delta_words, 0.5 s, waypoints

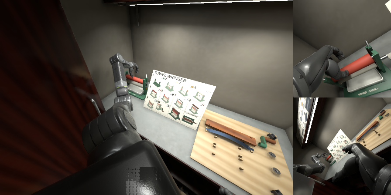R 197 406 -11, -68 -6 73, 73 -3 68, 96, tips 15 -12 123, 21 106 124, 4 106 125, -13 107 122, -28 104 102. L -102 401 765, 14 97 22, -51 26 -82, 48, tips 15 -16 124, 24 -78 126, 7 -78 125, -10 -41 65, -22 -40 58. Base. Head 63 41. Camera 588, 0 66 75, 100 0 0

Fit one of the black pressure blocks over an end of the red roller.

R right 0 tipaway 0 L up 17 tipaway 0t500501500i500500500m500500500r500501501l501501502
